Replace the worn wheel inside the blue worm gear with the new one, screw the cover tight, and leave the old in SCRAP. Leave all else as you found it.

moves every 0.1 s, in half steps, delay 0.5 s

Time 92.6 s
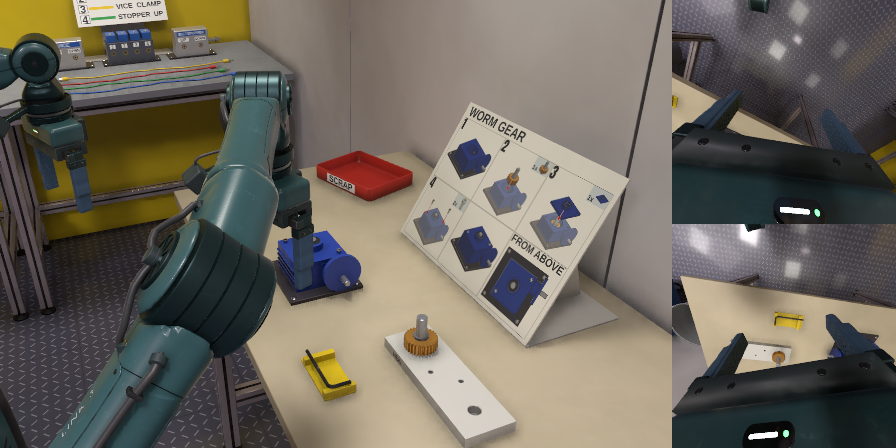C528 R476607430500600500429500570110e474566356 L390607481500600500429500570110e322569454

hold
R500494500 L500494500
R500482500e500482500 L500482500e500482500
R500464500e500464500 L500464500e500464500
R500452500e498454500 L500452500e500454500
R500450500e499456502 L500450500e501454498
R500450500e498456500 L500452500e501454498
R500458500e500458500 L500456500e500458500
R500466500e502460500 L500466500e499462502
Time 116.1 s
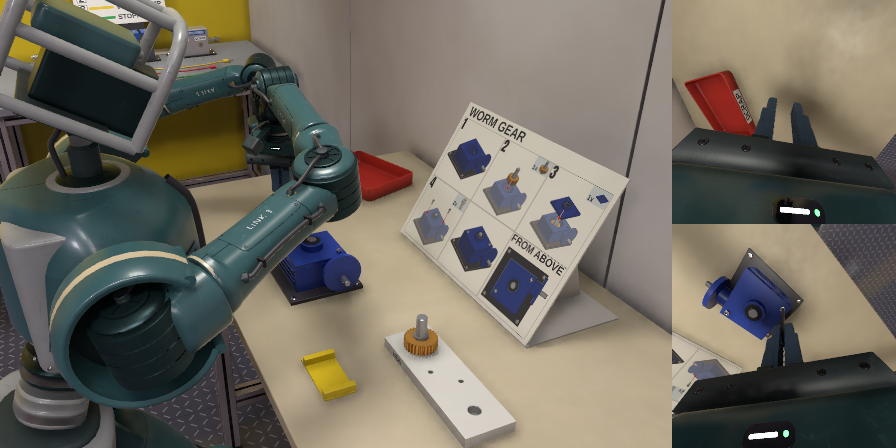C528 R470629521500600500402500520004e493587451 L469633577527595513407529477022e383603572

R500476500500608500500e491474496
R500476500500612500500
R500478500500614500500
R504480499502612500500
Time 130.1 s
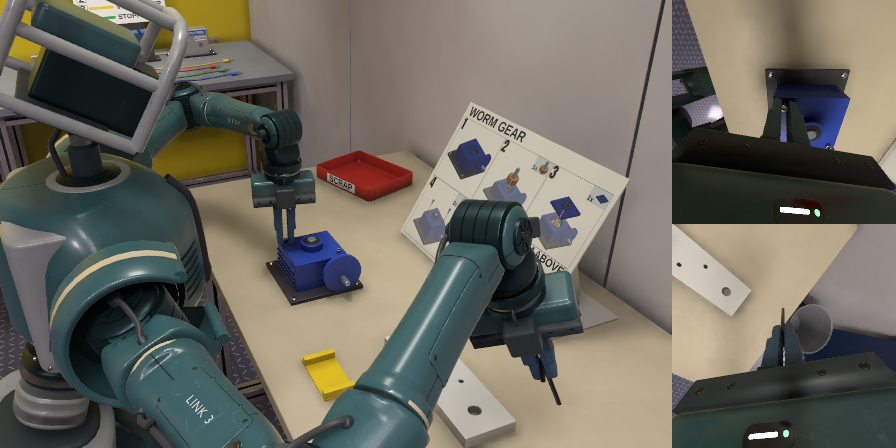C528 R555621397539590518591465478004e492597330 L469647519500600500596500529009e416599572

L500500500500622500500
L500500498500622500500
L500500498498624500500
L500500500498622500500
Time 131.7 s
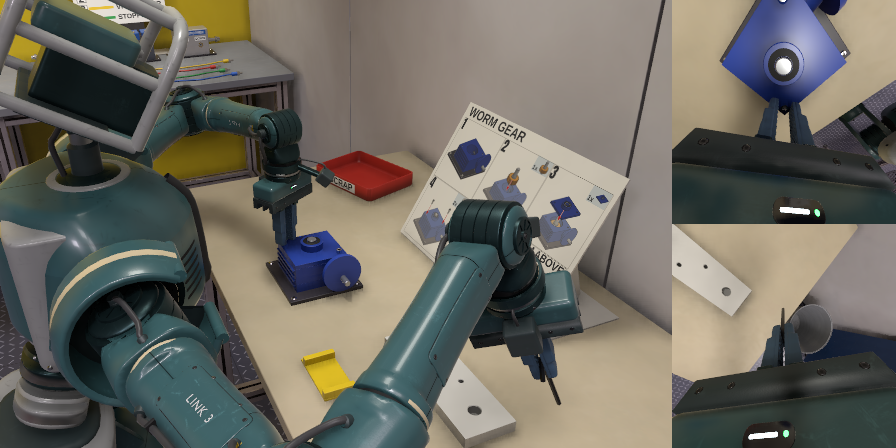C528 R555621397539590517591465478004e492597330 L469647520500600500434500425017e416601572

L500500500498622500500e498500500
L500500500498622500500
L500500500500622500500
L500500500500624500500
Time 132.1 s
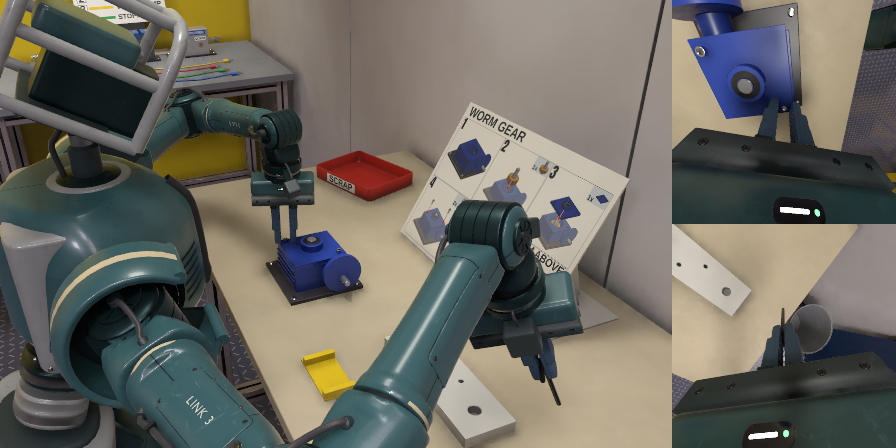C528 R555621397539590518591465478004e492597330 L470647520500600500400500493017e416603572

L500500500500622500500
L500500500500612500483e502498500
L500500500500570502500
L500500500500528500500
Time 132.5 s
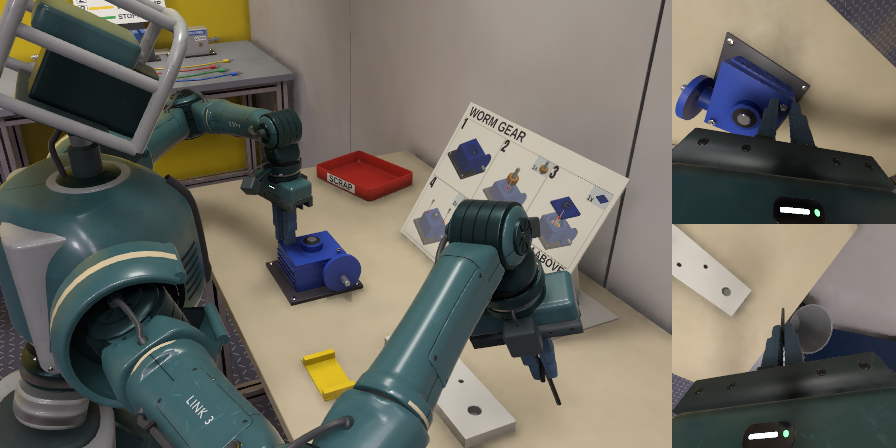C528 R555621397539590518591465478004e492597330 L470647520500600500432500573017e416603572

L500500500500504500500
L500500500500492500500
L500500500500450500500
L500500500500404500500
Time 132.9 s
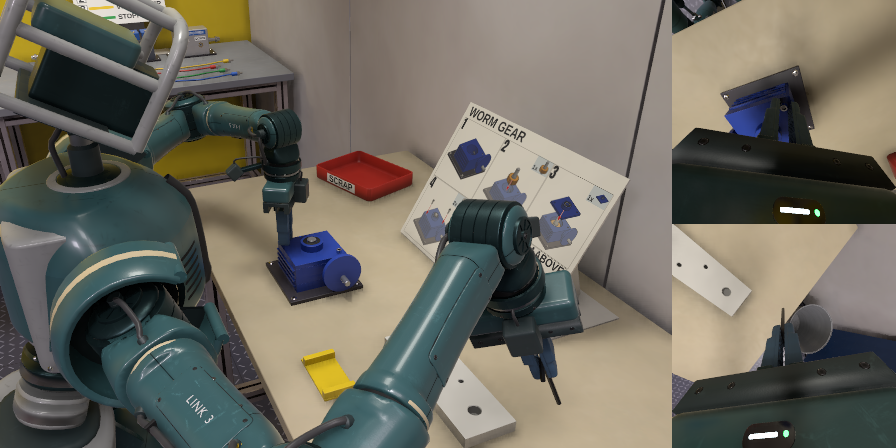C528 R555621397539590518591464478004e492597330 L470647519500600500520500598010e417604572

L500500500500382500500
Re500500500 L500500500502380500500e498492500
L500500500502378500500
L500500500502376500500
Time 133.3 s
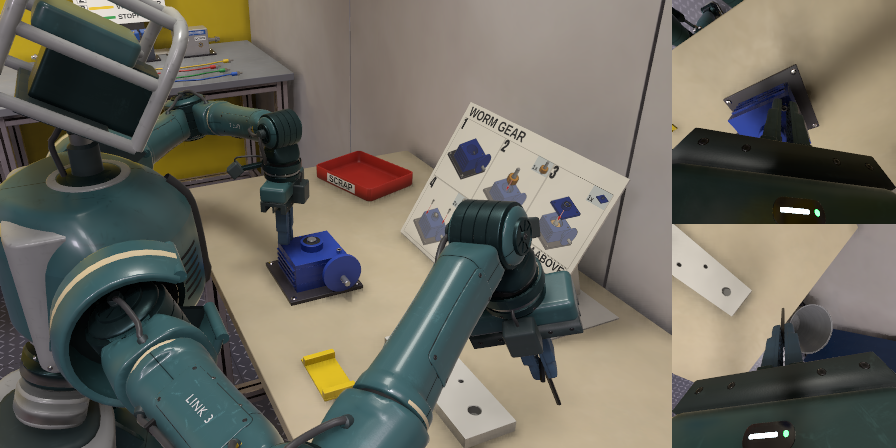C528 R555621397539590518591465478004e492597330 L470647519500600500519500598009e417604572

L500500500500378500500
L500500500500378500500e496492501
L500500500502378500500
L500500500502378500500
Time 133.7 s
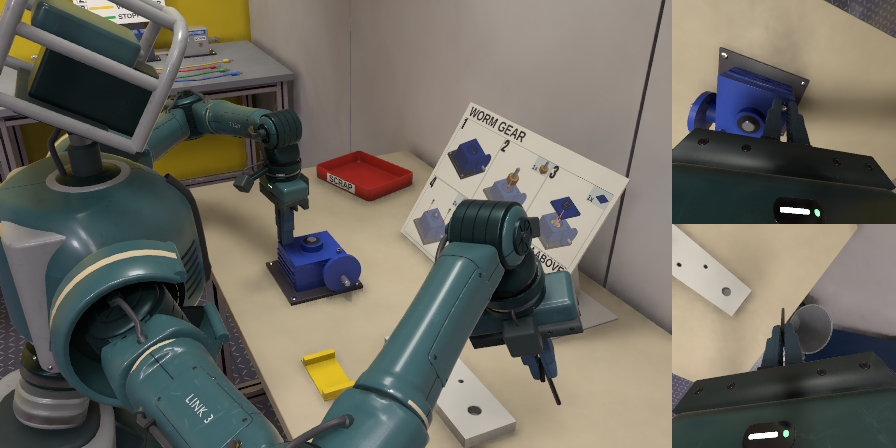C528 R555621397539590518591465478004e492597330 L470647519500600500439500579009e417604572

L500500500502378500500
L500500500502380500500
L500500500502378500500e498490500
L500500500502378500500
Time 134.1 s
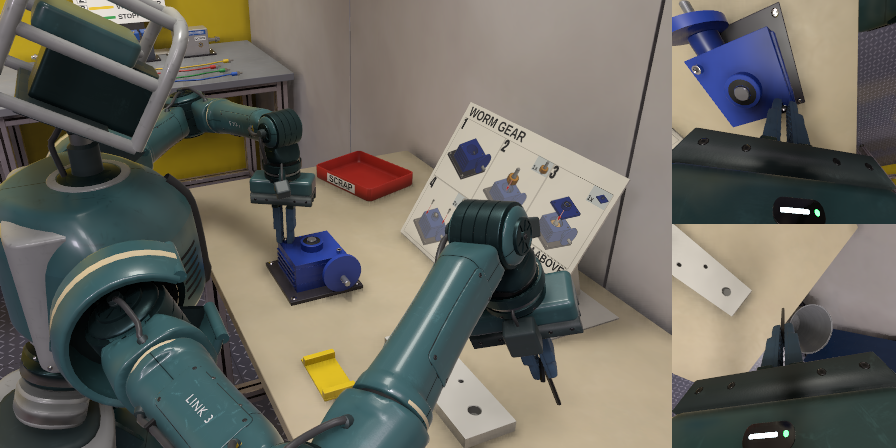C528 R555621397539590518591465478004e492597330 L469647519500600500400500502009e417603572

L500500500501378498500
L500500502502378500500
L500500502502378500500e498494500
L500500502502378500500
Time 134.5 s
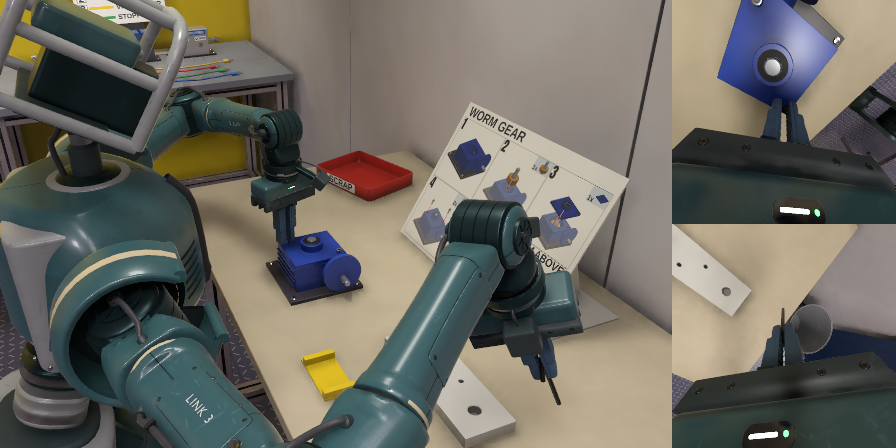C528 R555621397539590518591465478004e492597330 L469647519500600500436500423009e417602572

L500500502502378500500
L500500502502376500500e498492500
L500500502502378500500
L500500502502376500500
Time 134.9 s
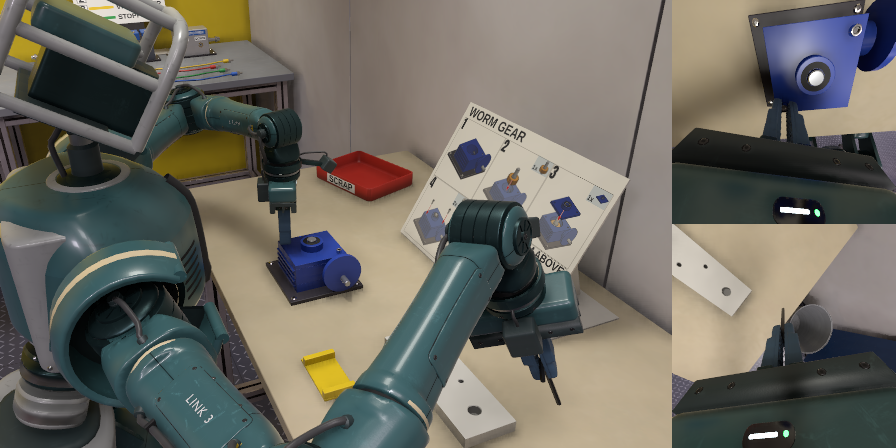C528 R555621397539590518591465478004e492597330 L469647519500600500520500402009e416601572

L500500502502376500500
L500500502502388500500e498490500
L500500502502428501500
L500500502500474500500
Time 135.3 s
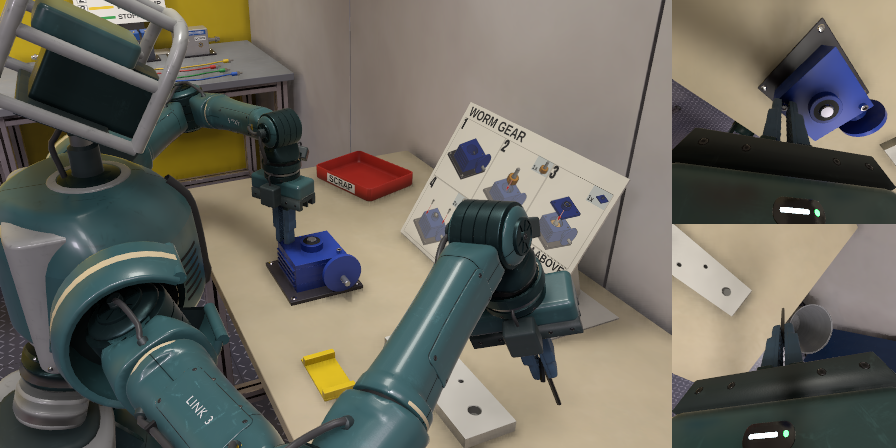C528 R555621397539590518591465478004e492597330 L469647519500600500589500455009e416600572

hold
L500500502500500500500
L500500502500508500510
L500502502500550500508
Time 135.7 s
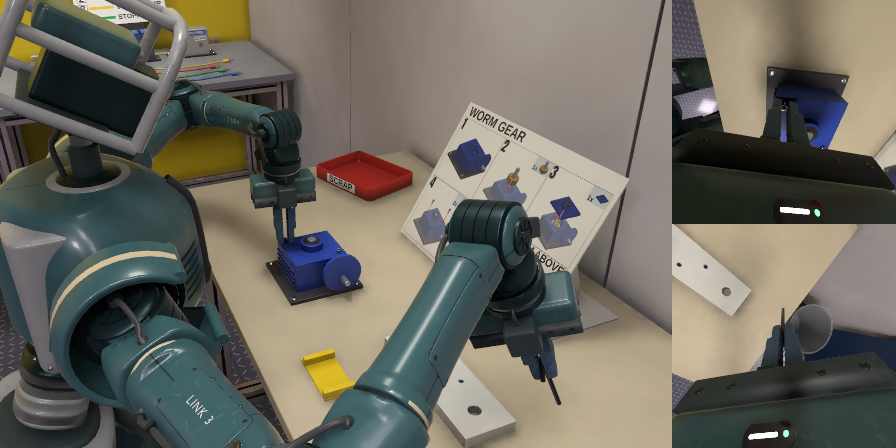C528 R555621397539590518591464478004e492597330 L469647519500600500593500536009e416598572

L500504500500596500500
L500502500500620500500
L500500500500622500500
L500500500500622500500e500498500
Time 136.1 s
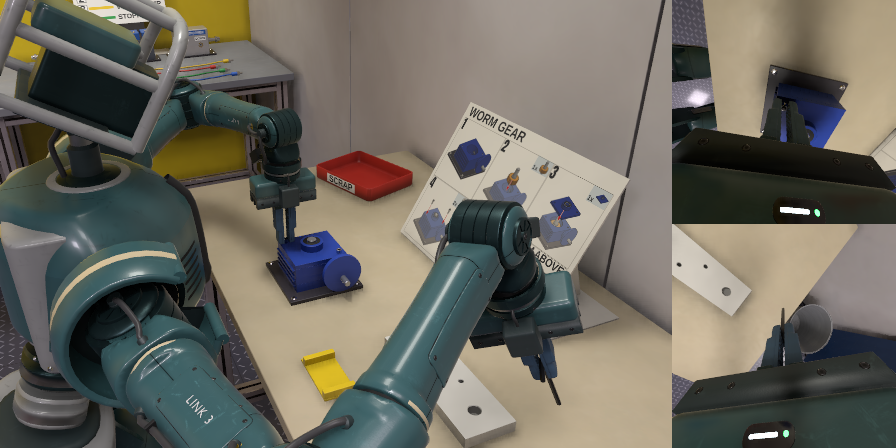C528 R555621397539590518591465478004e492597330 L469647519500600500592500540009e416598572

L500500500500620500500
L500500500500622500500
L500500500499622502500
L500500500498624500500
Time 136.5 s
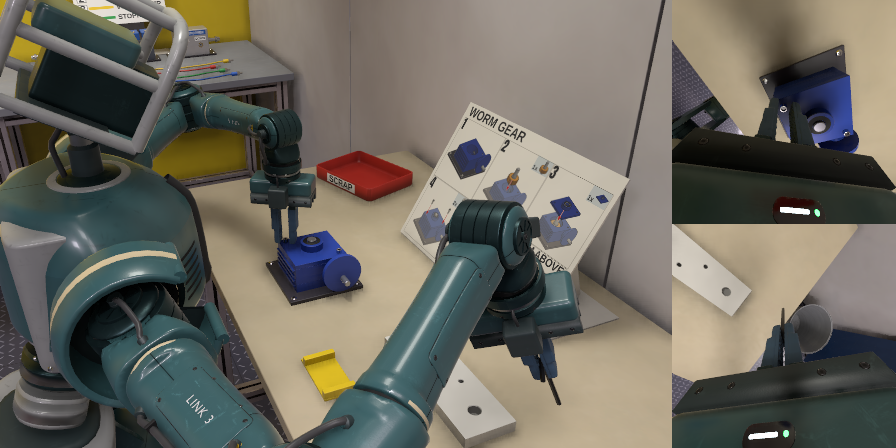C528 R555621397539590518591465478004e492597330 L470647520500600500596500473017e416599572

L500500498498622500500
L500500500500620500500e502502500
L500500500500620500500
L500500500498622500500
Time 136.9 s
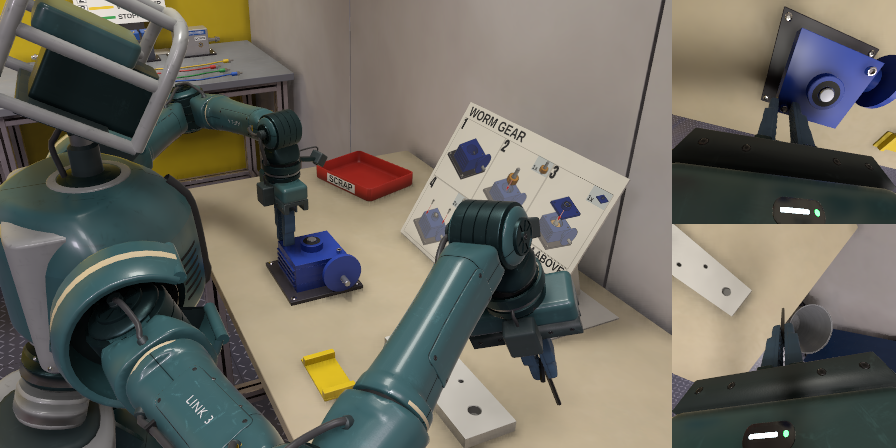C528 R555621397539590518591465478004e492597330 L470647520500600500550500413017e416600572

L500500500498622500500e498500500
L500500500498620500500
L500500500500622500500
L500500500500622500500
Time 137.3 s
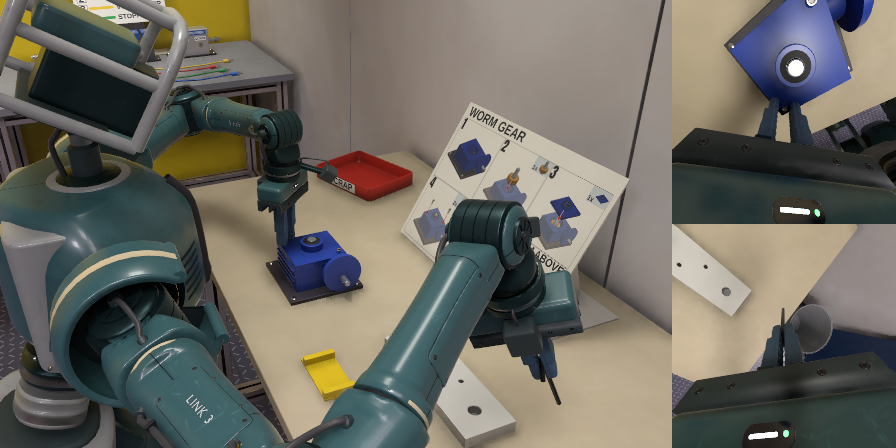C528 R555621397539590518591465478004e492597330 L470647520500600500463500407017e417601572

L500500500498622500500
L500500500498620500500e498500500
L500500500500622500500
L500500500500624500500
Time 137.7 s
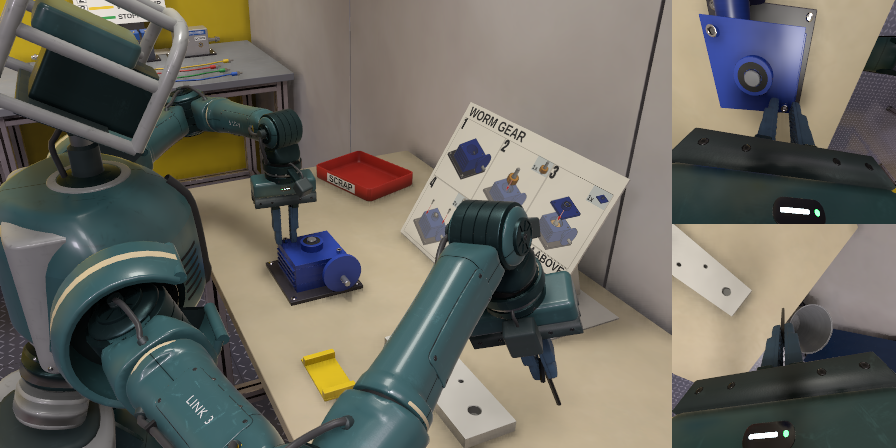C528 R555621397539590518591465478004e492597330 L470647520500600500402500482017e416602572

L500502500498622500500
L500500500498620500500
L500500500500614500483e502500501
L500500500500572500500
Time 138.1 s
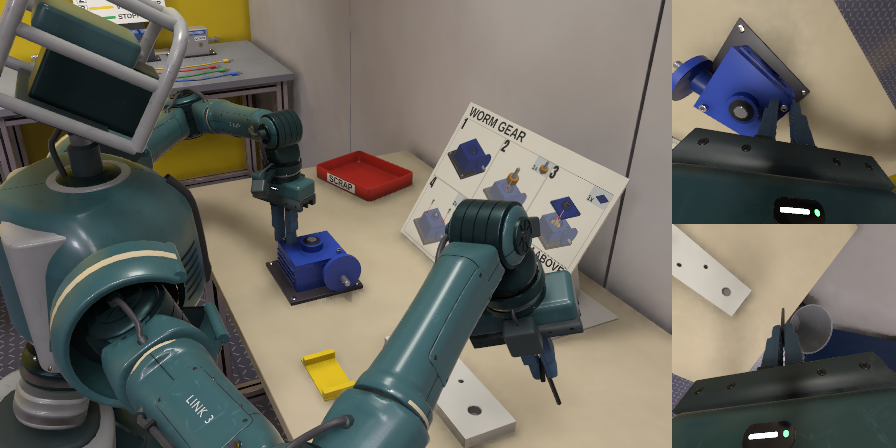C528 R555621397539590518591464478004e492597330 L470647520500600500424500565017e417603572

L500500500500528500500
hold
L500500500500492500500
L500500500500450500500
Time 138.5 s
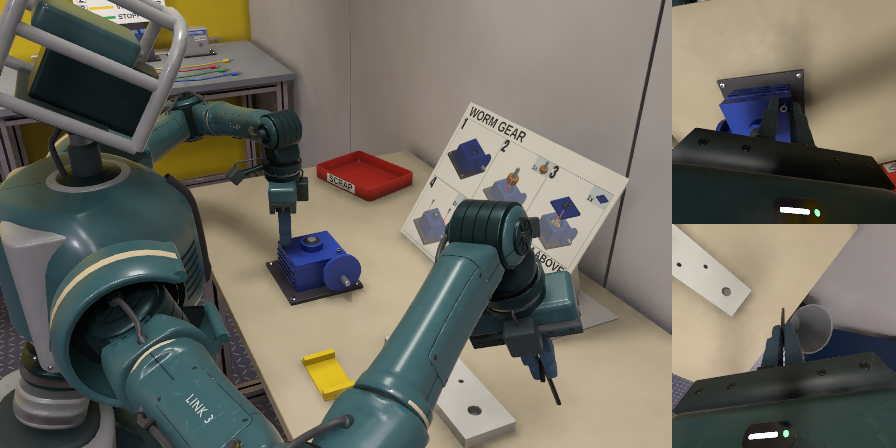C528 R555621397539590518591465478004e492597330 L470647520500600499493501600017e417605572

L500500500502404500500
L500500500502382500500
Re500500500 L500498500500380500500e498490500
L500498500500378500500
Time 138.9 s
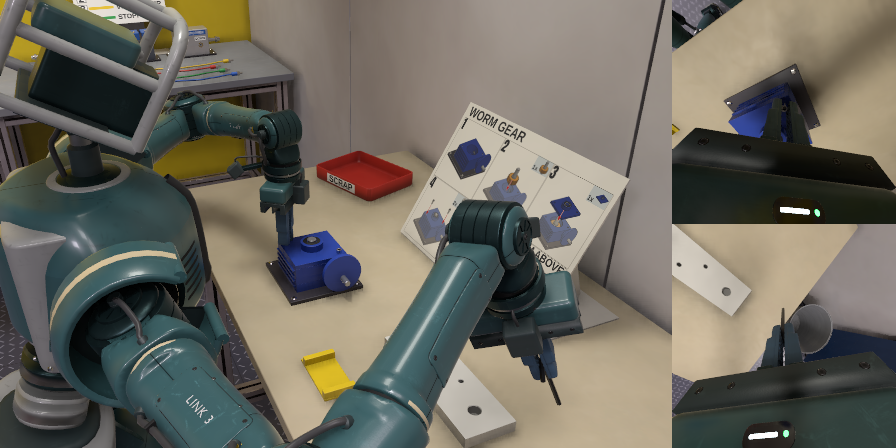C528 R555621397539590518591465478004e492597330 L470647519500600500526500597009e417604572

L500498500502378500500
L500498500502378500500
L500498500500376500500
L500498500500380500500e496492501
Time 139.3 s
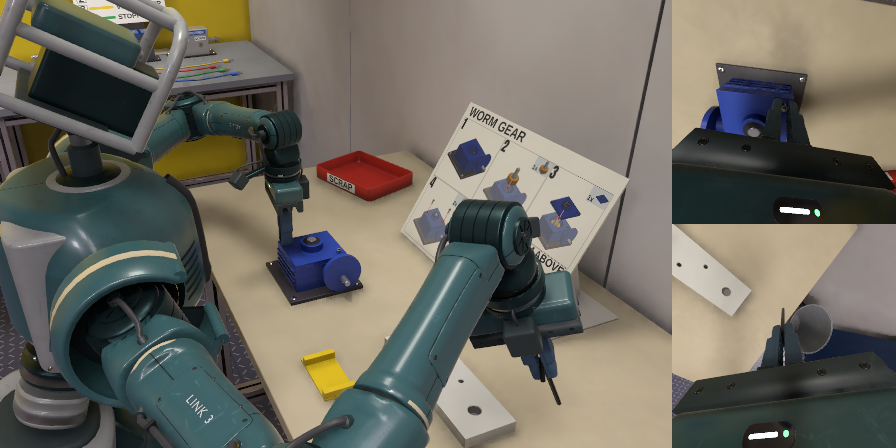C528 R555621397539590518591465478004e492597330 L470647520500600500469500595009e417604572

L500498500502380500500
L500498500502378500500
L500498500502378500500
L502498500502378500500e500488500
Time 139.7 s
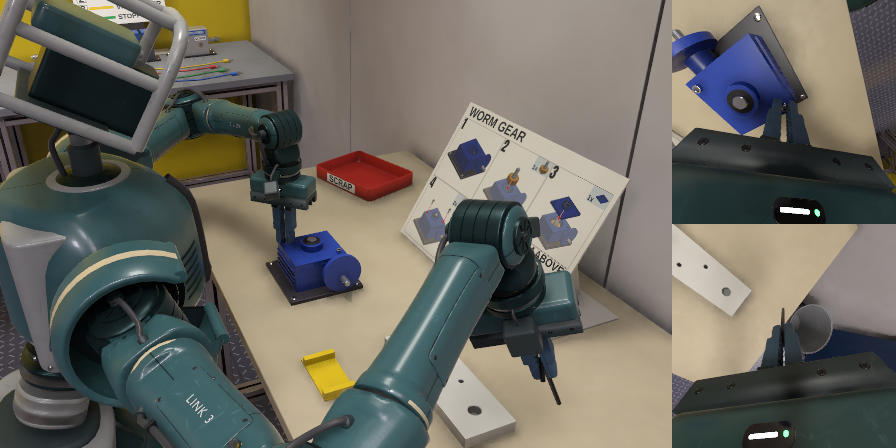C528 R555621397539590518591465478004e492597330 L470647520500600500406500534009e417603572

L502498500502378500500
L502498500501378498500
L502498501501376498500
L502498501502378500500
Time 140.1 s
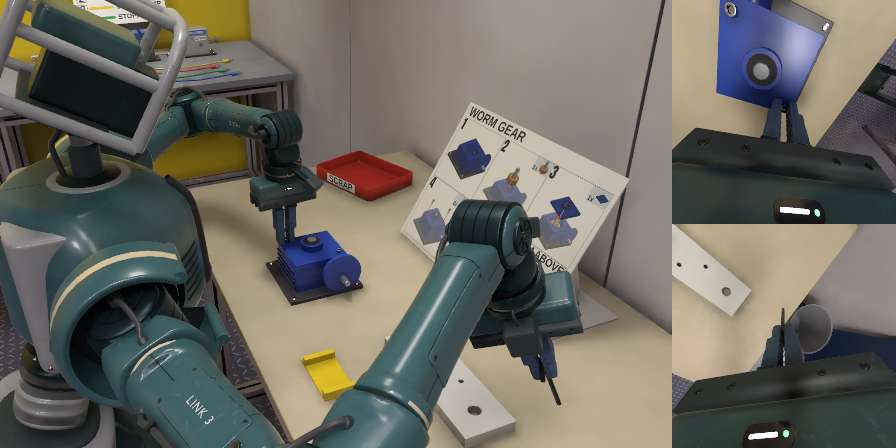C528 R555621397539590518591465478004e492597330 L469647520500600500414500449009e417602572

L502498501502378500500e498488500
L502498501502378500500
L500498502502378500500
L500498502502376500500
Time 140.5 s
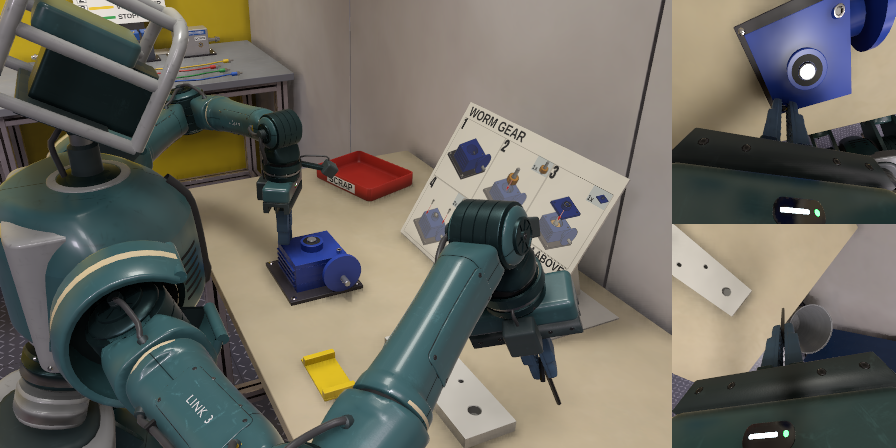C528 R555621397540590518591464478004e492597330 L469647519500600500487500401009e416601572

L500498502502378500500
L500498502502378500500
L500498502502386500500e501488498
L500498502502428501500
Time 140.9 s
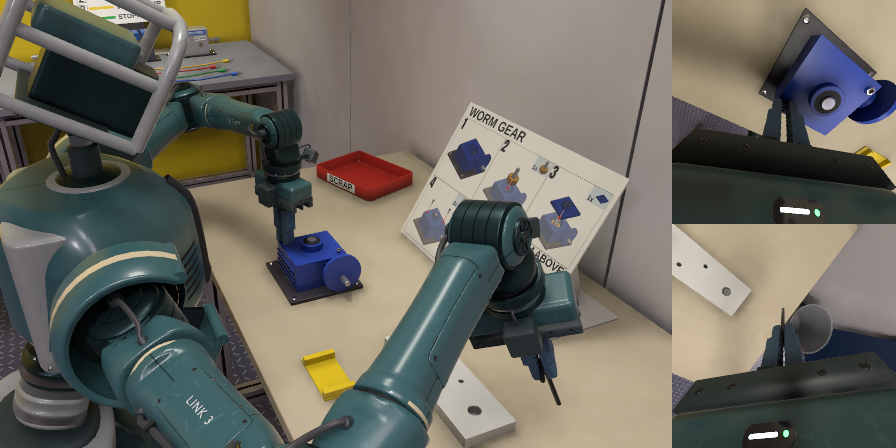C528 R555621397539590518591465478004e492597330 L469647519500600499577500436009e416599572

L500498502502474500500
hold
L500498502500500500500
hold
